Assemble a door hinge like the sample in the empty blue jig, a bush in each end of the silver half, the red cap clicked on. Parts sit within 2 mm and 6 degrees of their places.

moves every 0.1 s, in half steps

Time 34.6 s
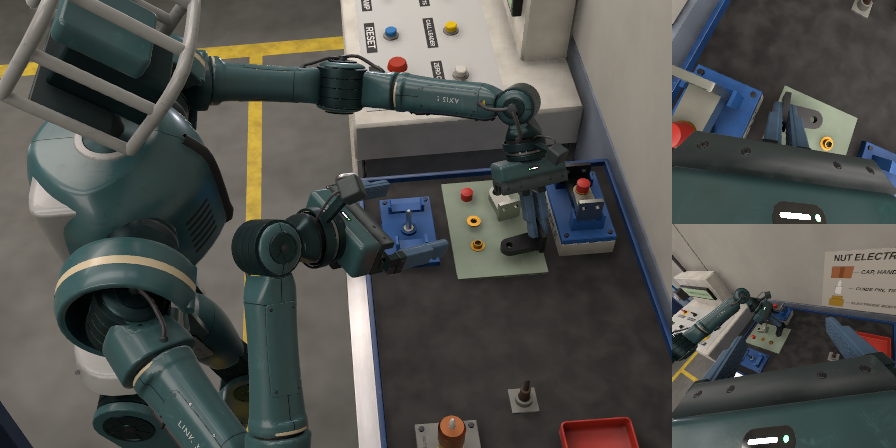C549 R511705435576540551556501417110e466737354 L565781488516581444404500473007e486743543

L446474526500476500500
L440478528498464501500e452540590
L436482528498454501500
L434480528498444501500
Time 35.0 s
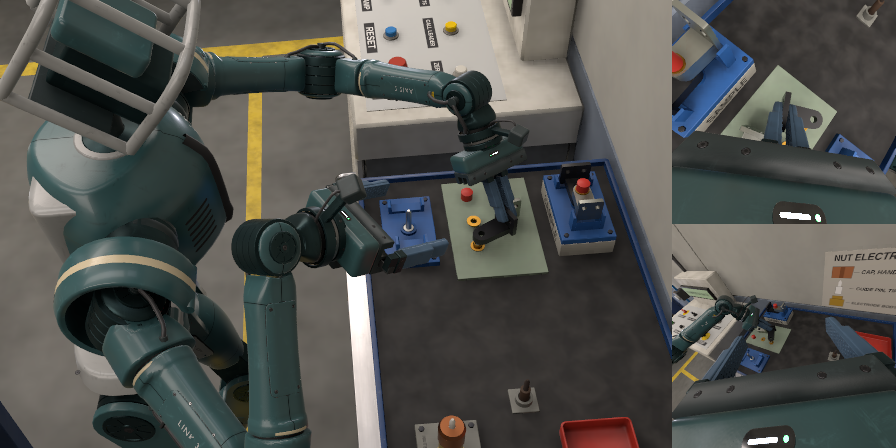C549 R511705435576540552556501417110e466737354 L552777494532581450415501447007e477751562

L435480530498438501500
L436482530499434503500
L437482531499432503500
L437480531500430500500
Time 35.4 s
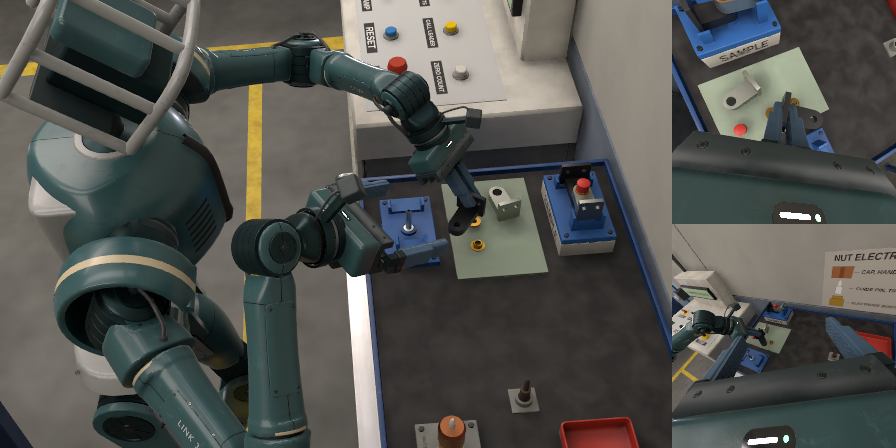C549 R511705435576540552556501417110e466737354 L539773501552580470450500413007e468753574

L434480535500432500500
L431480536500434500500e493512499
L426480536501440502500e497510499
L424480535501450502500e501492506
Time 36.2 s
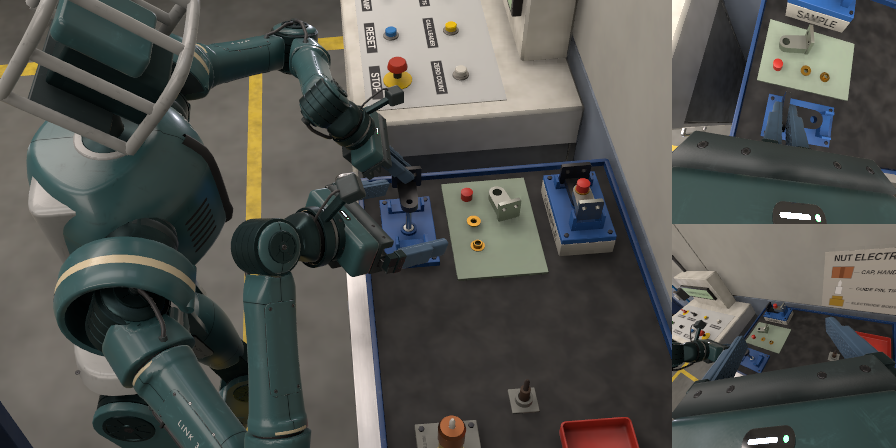C549 R511705436576540551556501417110e467737354 L514769513560580503506500400007e465750580

L496508502
L500504500
hold
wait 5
L500504500498500501500
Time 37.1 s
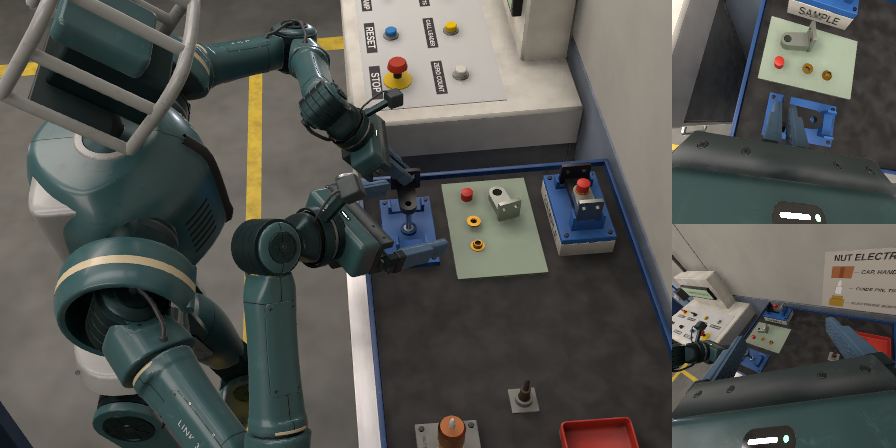C549 R511705435576540551556501417110e467737354 L514770513559580503506500400007e464750580

L500512500496500502500
L501520502
L500526500
L500534500
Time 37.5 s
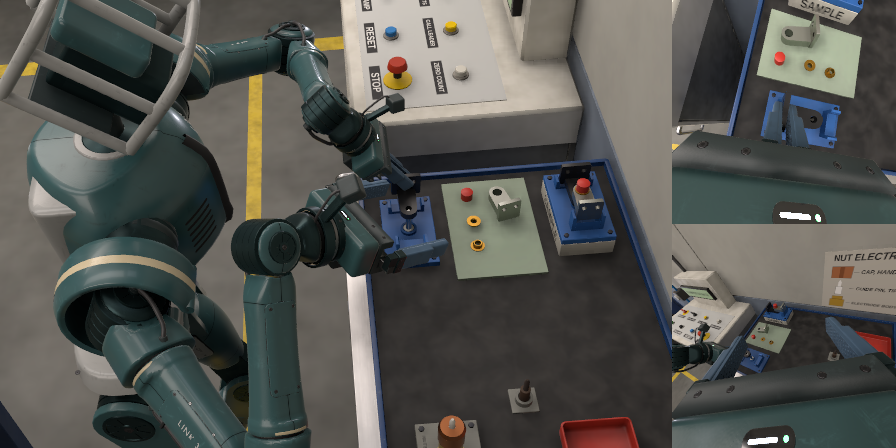C549 R511705435576540551556501417110e467737354 L514774513559581502506499400007e462752581

L500538500
L500532500
L500522500
L497516499
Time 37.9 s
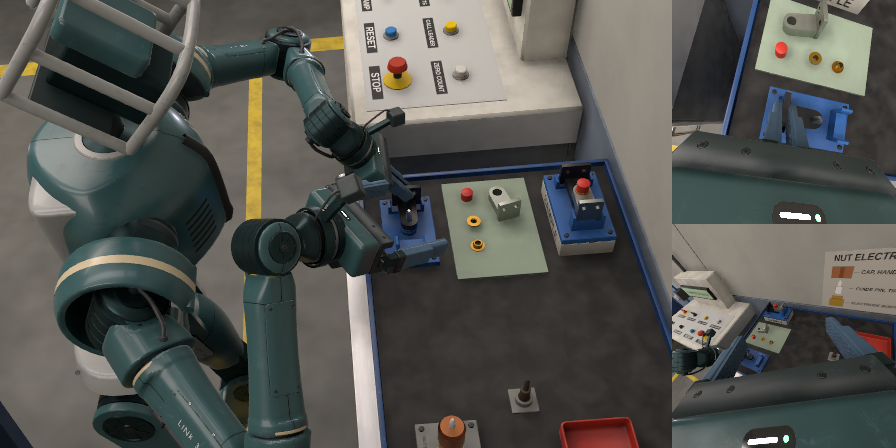C549 R511705435576540551556501417110e467737354 L514781513559581502505499400007e460755582

L500512500
L500506500
hold
hold
hold
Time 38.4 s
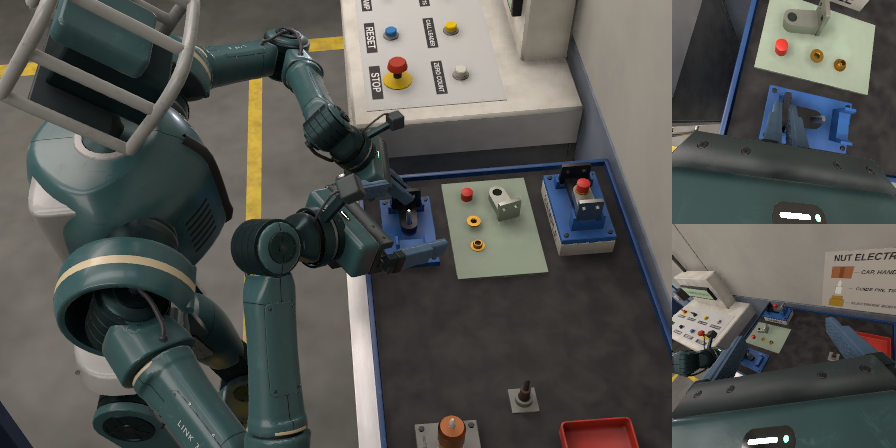C549 R511705435576540551556501417110e466737354 L514782513559581502505499400007e459755582

L500502500501500502512
hold
hold
hold
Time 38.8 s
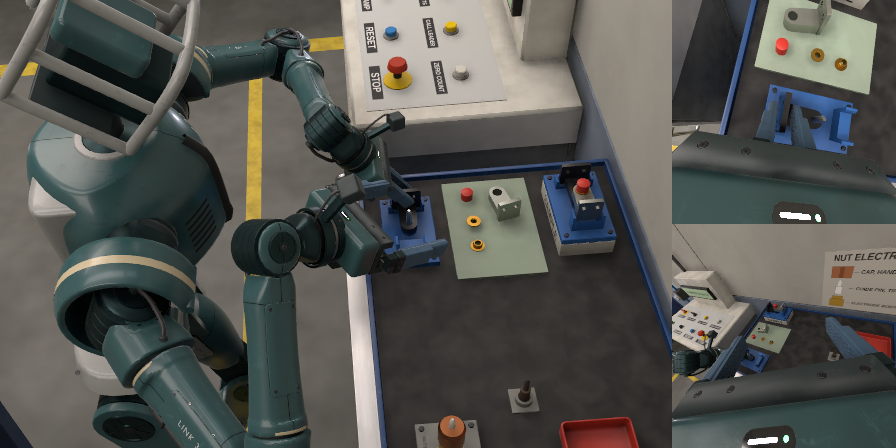C549 R511705435576540551556501417110e466737354 L514783513559581503505499400019e460755582

hold
hold
L500486500
L502470499
L509448492
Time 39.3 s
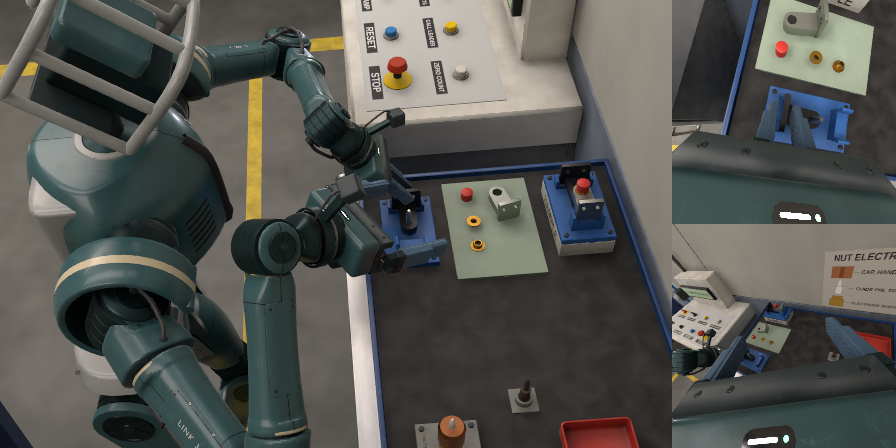C549 R511705435576540551556501417110e467737354 L514780513559581502505499400019e461754581

L521436482499502498517
L542444467501506497500
L559464451501508497500
L573488438500512496500
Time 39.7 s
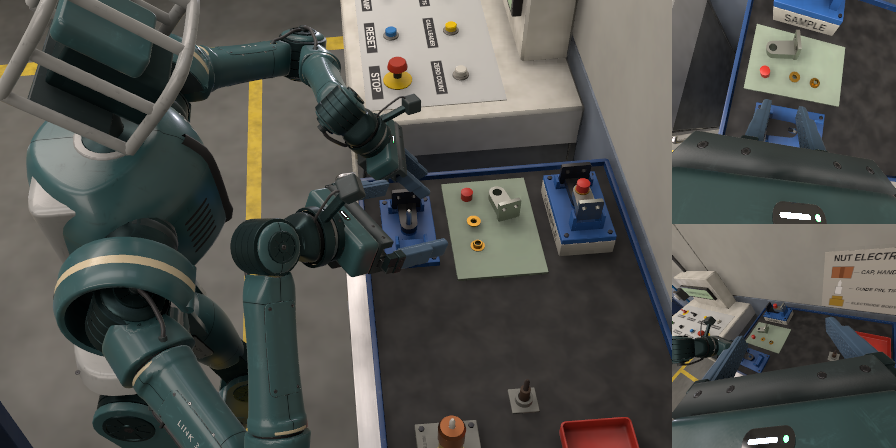C549 R511705435576540551556501417110e467737354 L522769506560580501502499400036e470750574

L578508434501514493500
L569526442502512495500
L556538454500510496500
L537550469
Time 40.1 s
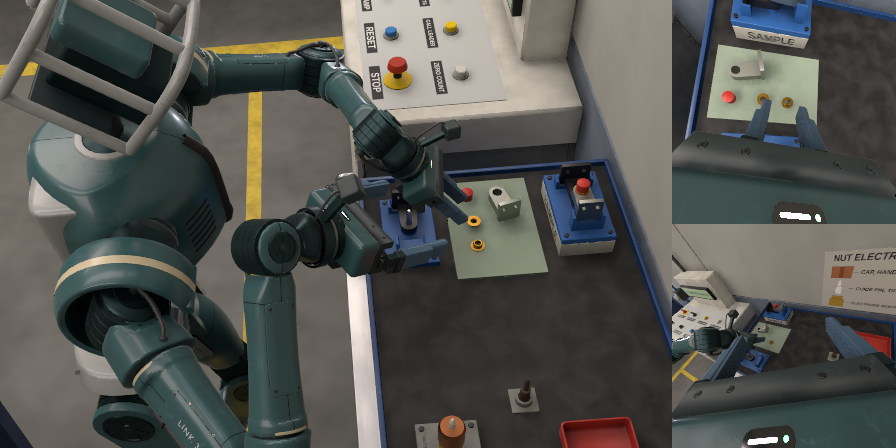C549 R511705435576540551556501417110e467737354 L537773494562579496493500400036e476751563

L521554482
L508542494499502498500
L504524498
L500510500
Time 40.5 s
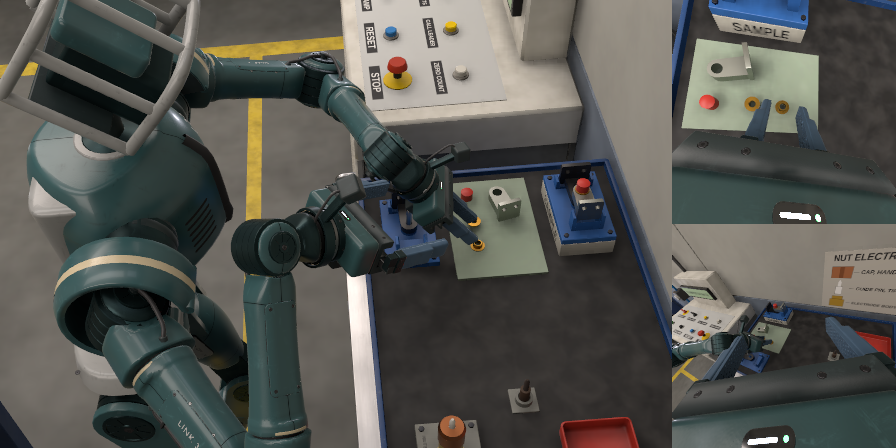C549 R511705435576540551556501417110e467737354 L540781492563578495492500400036e475755562

hold
hold
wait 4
L506504499
L513512499
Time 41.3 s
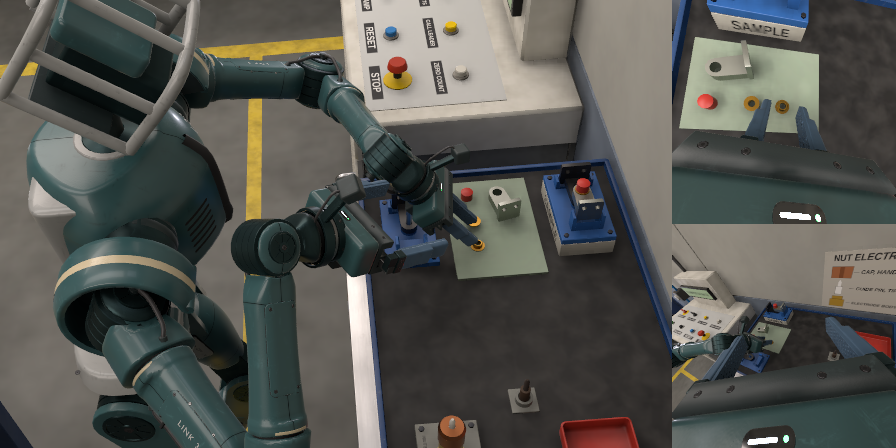C549 R511705435576540551556501417110e466737354 L540782492563578495492500400036e475755562

L519524498
L521532498
L515526500
L506516499
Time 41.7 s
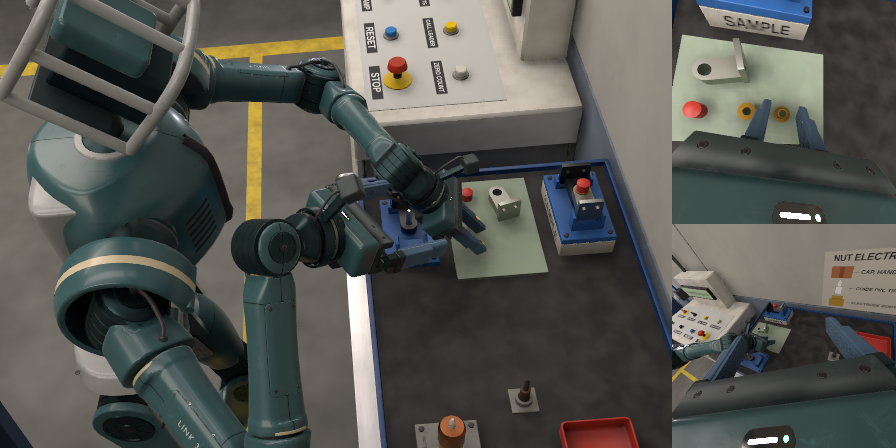C549 R511705435576540551556501417110e466737354 L544788491563578495492500400036e475757560

L502508499
hold
hold
L500500500500498500472
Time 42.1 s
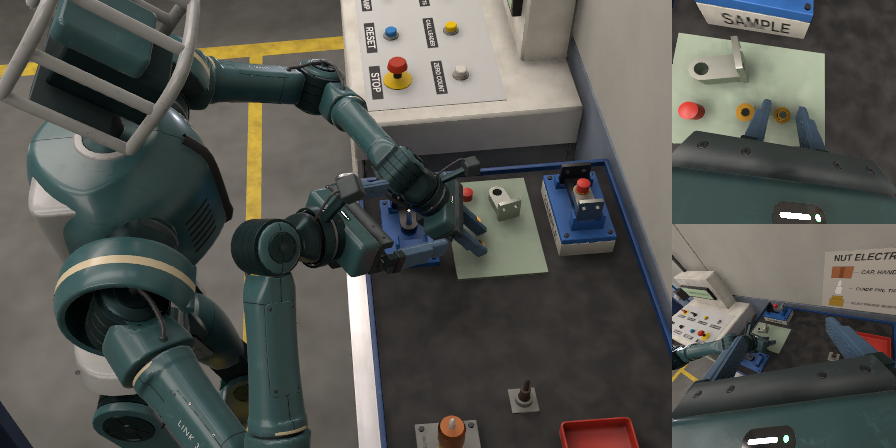C549 R511705435576540551556501417110e467737354 L544789491563578495492500400036e475757560

hold
hold
hold
hold
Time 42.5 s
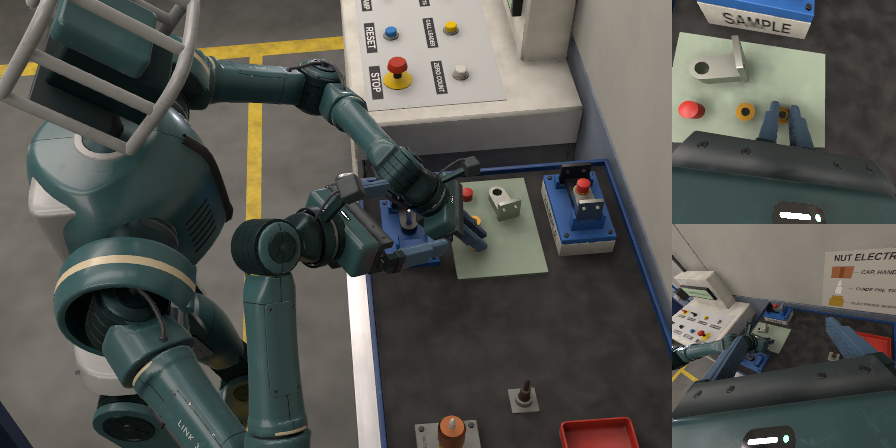C549 R511705435576540551556501417110e467737354 L544789491563578495493500400015e475757560

hold
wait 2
L498488501
L494474502
L479464507
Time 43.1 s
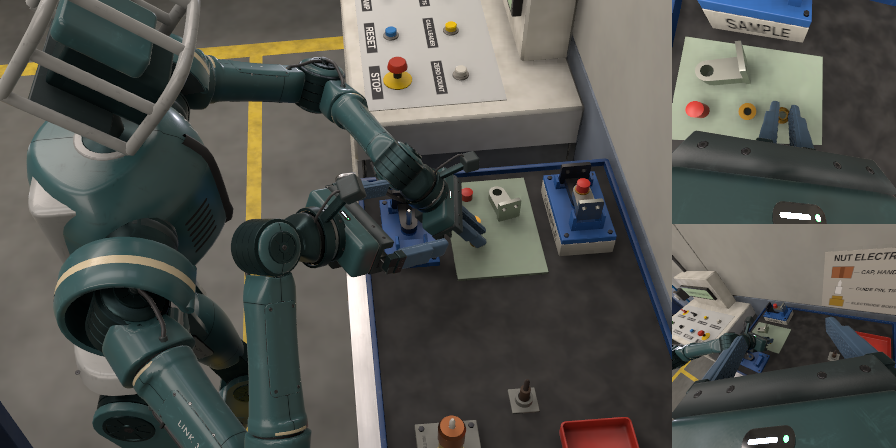C549 R511705435576540551556501417110e467737354 L543785492563578495493500400015e475756560

L458458514
L433454522500496500500e489484535
L419454528501494502500
L414458528501494502500
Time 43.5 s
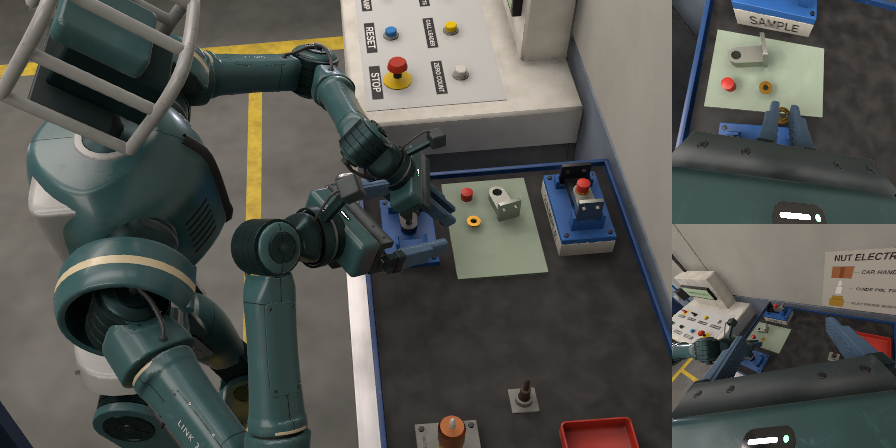C549 R511705435576540552556501417110e466737354 L529775496563578497495500400015e473754567

L418462527501494502500e488480533
L433476522e493472529
L453492518e492480523
L475506508e492496512
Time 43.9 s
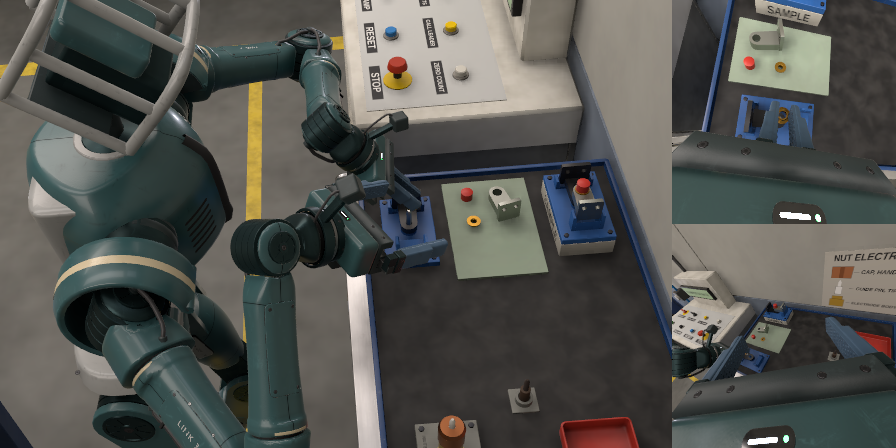C549 R511705435576540551556501417110e466737354 L516771501563578498497500400015e471749573

L490510502e495502504
L496508502
hold
L500500500
hold
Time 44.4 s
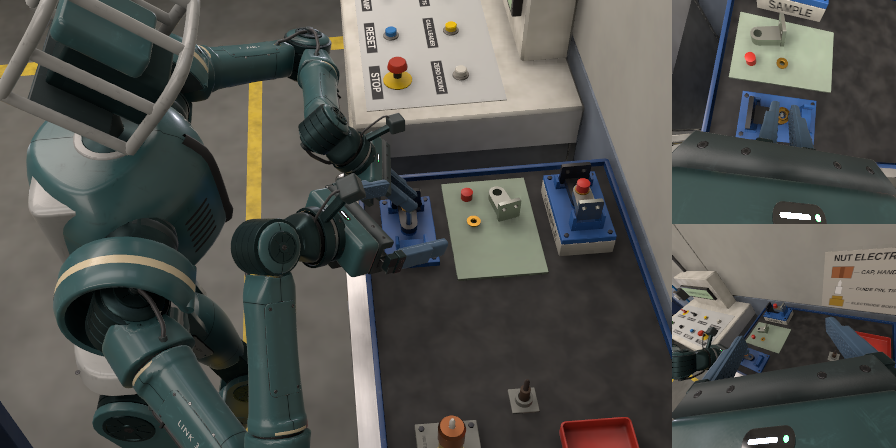C549 R511705435576540551556501417110e466737354 L515773501562578498497500400015e470750574

hold
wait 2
L500508500
L502516499499500498500
L500526500
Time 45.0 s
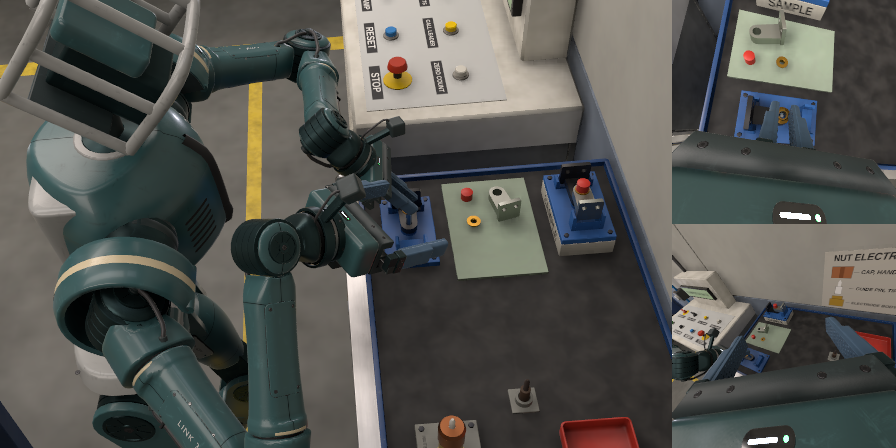C549 R511705435576540551556501417110e466737354 L516775501563578498497500400015e470751574

L500532500
L500532500
L500528500
L499522498
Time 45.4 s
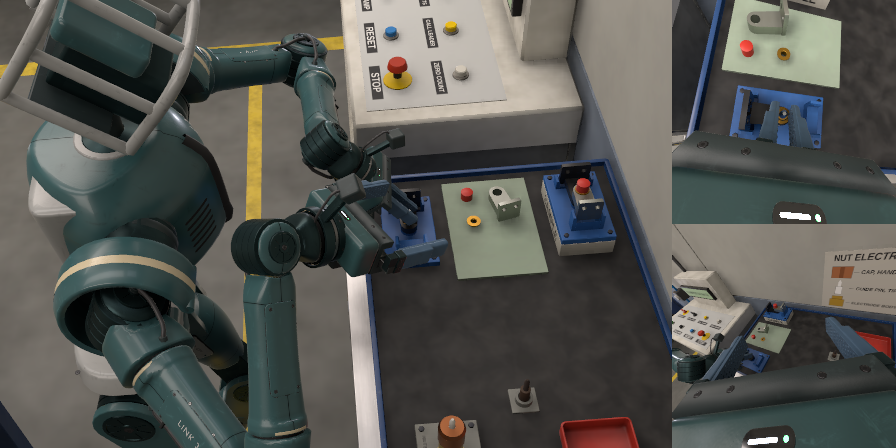C549 R511705435576540551556501417110e466737354 L515781501563578498497500400015e468754574

L500516500
L500508500
hold
hold
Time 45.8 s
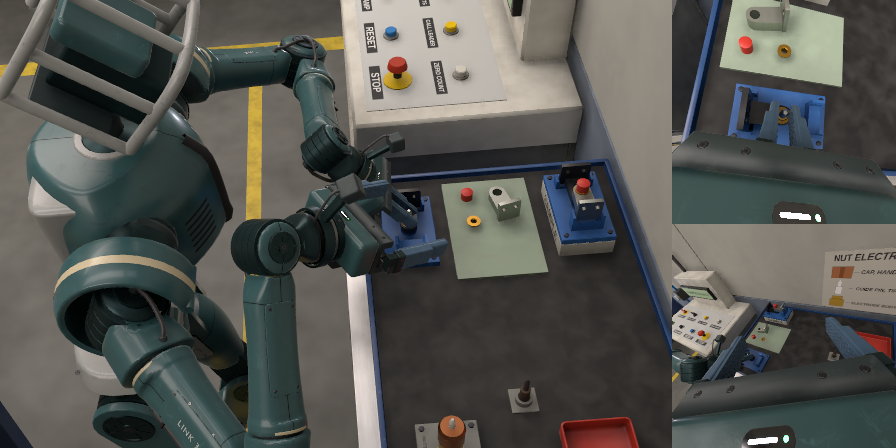C549 R511705435576540551556501417110e466737354 L515783501563578498497500400015e467754574

L500502500500500500513
hold
L500500500
hold
hold
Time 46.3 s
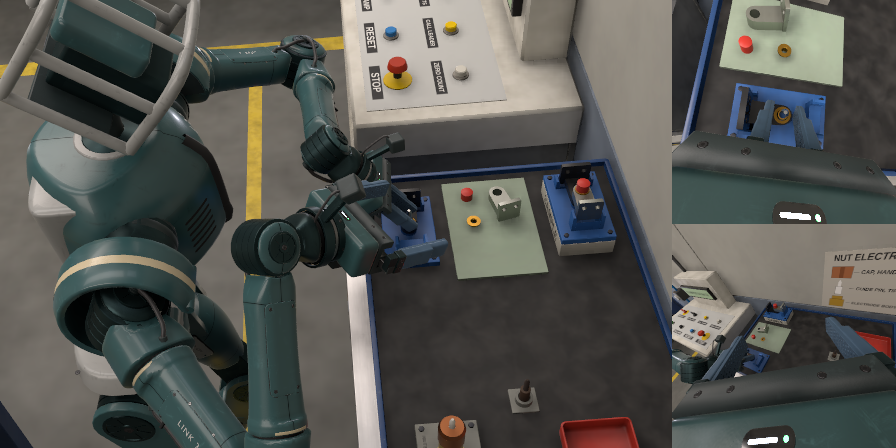C549 R511705435576540551556501417110e466737354 L515783501563578498497500400028e467755574

hold
L502488499
L504476500
L520474502498498501500
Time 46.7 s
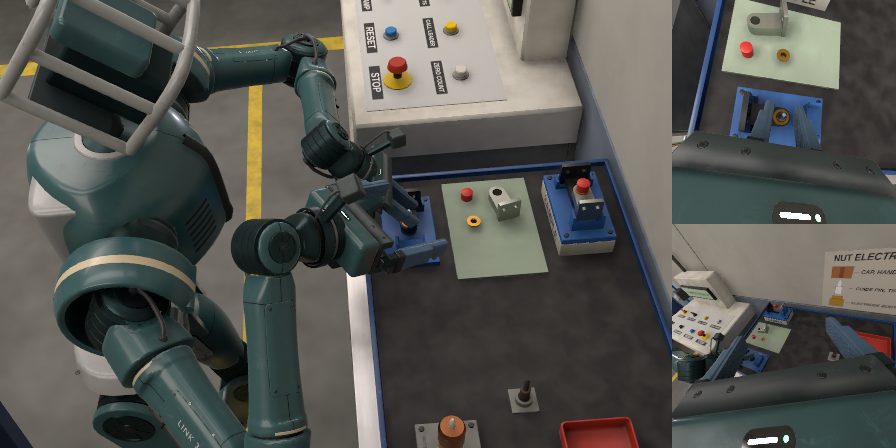C549 R511705435576540551556501417110e466737354 L516780501563578498497500400028e468754574

L541480504500494500500
L565488509500486500500
L582492513500480500500
L586496513500476500500
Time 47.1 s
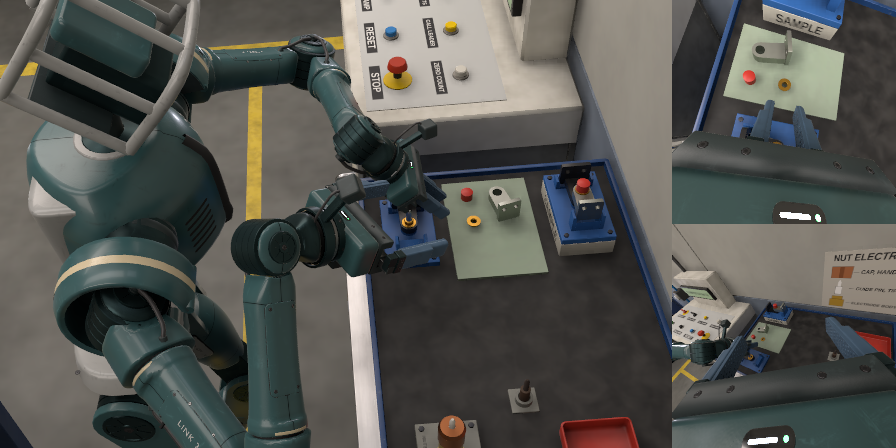C549 R511705435576540551556501417110e466737354 L531777503562578505509499400028e472752570

L586496513501472497500
L586496513501472497500
L584496512501476497500
L574496510499484498500
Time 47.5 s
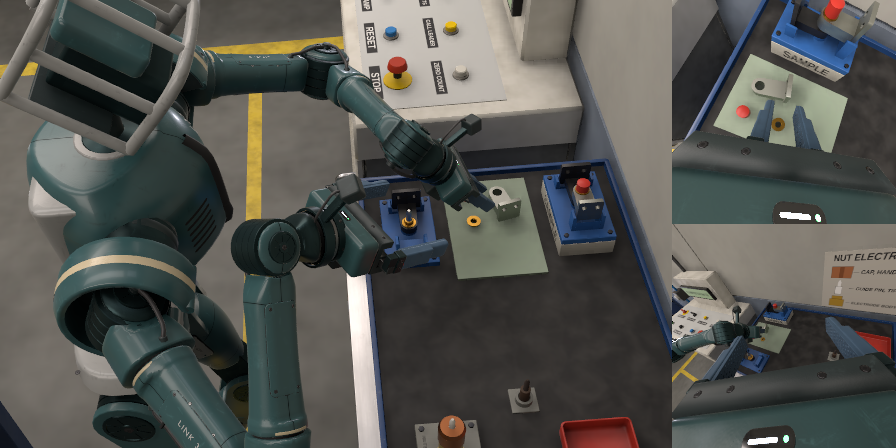C549 R511705435576540551556501417110e466737354 L548777505561577517527500404028e478750561

L560496507499490498500
L537498506
L519498503
hold
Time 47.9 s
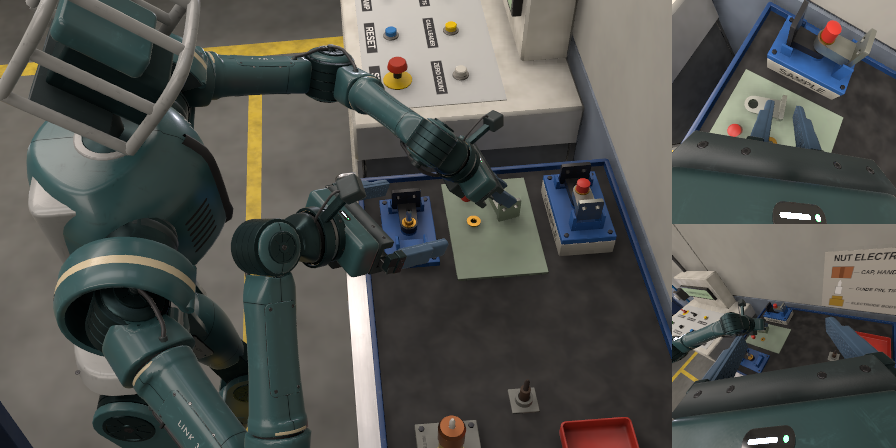C549 R511705435576540551556501417110e466737354 L555776506561577519530500404028e481748557

L502500499
hold
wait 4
L506506504
L513516505
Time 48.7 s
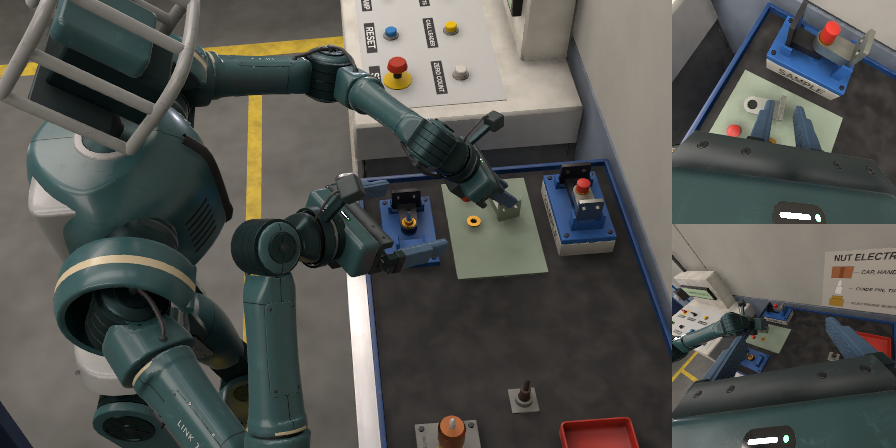C549 R511705435576540551556501417110e466737354 L556777506561577518529500404028e481748557

L513530505
L510538502
L504534500
L502522499
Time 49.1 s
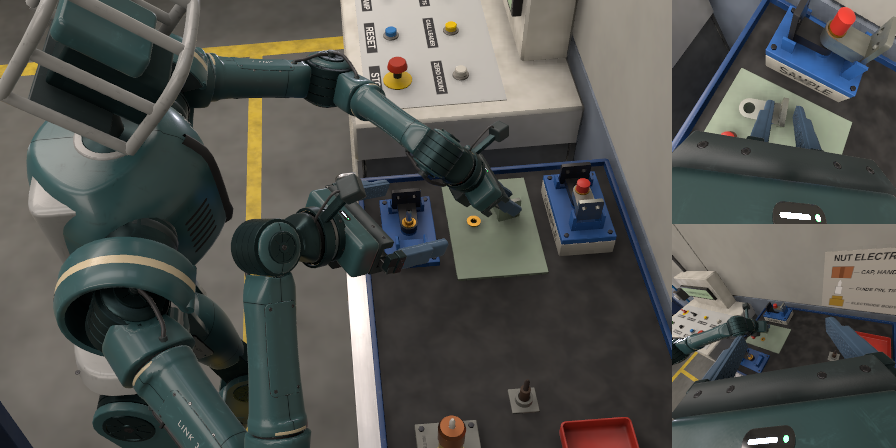C549 R511705435576540551556501417110e466737354 L558783507561577519529500404028e480751557

L500510500
hold
hold
L500500500501500502472
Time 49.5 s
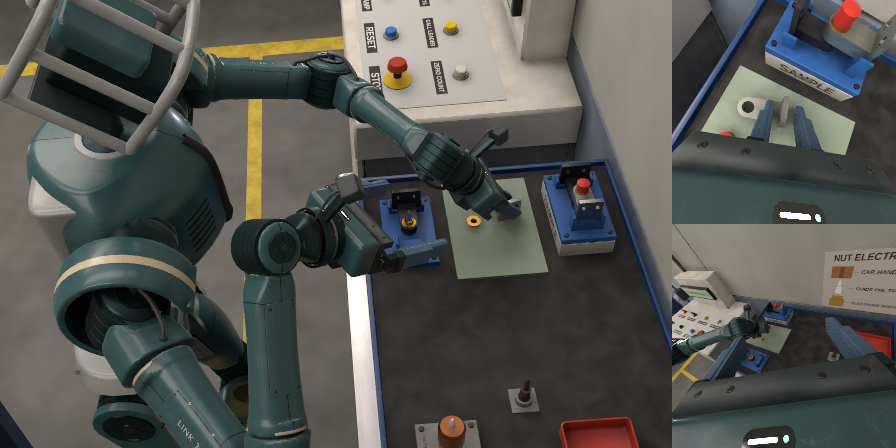C549 R511705435576540551556501417110e466737354 L558785507561577519529500404028e480751557

hold
hold
hold
hold
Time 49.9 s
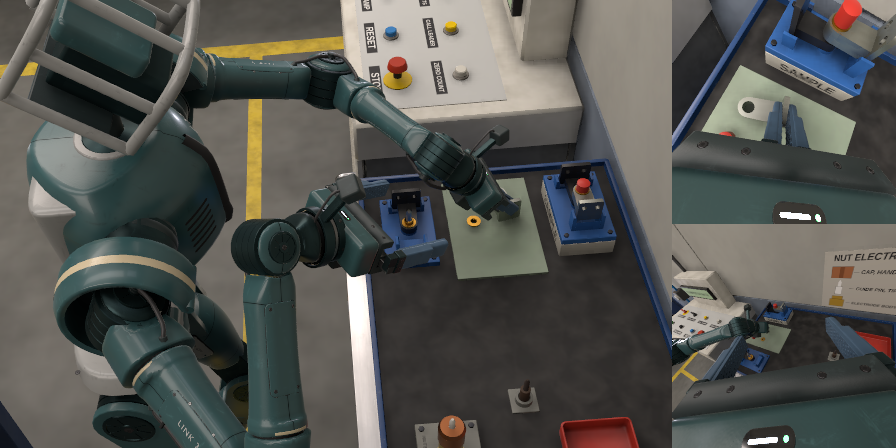C549 R511705435576540551556501417110e466737354 L558785507561577519529500404007e480751556

hold
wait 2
L500488500
L496478500
L482466493
